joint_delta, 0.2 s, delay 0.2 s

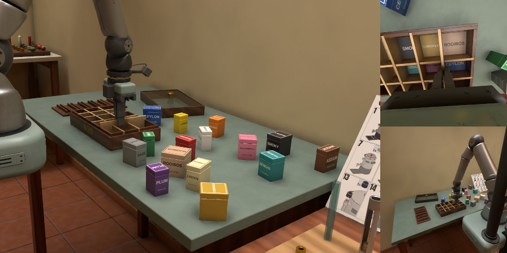R joints -9 27 6 133 -7 21 19, 395 90 57, 0 0 -100, 4 -100 0, 4. Torso joints 531. Base. Camera -101 -936 411, 56 77 -31, 81 -58 4

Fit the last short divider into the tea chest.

R496510499499500490503496 B500500500
